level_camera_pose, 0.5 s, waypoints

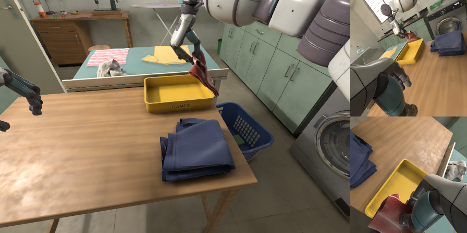R 74 272 669, 49 87 8, -86 50 -14, 4, tips 29 34 154, 30 61 154, 4 57 153. L -392 263 296, 6 100 7, -65 9 -76, 49, tips 21 -23 153, 30 -93 155, 5 -93 154. Base. Head -10 42. Camera 460, 0 67 74, 100 0 0
R519568417549587508414550486004t500500500i500500500m500500500 L402566324506600507435509424049t500500500i500500500m500500500 B500500500 E500500

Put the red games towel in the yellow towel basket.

R497592414555583510418556486000t498538486i499476488m502492495 Lt500501500
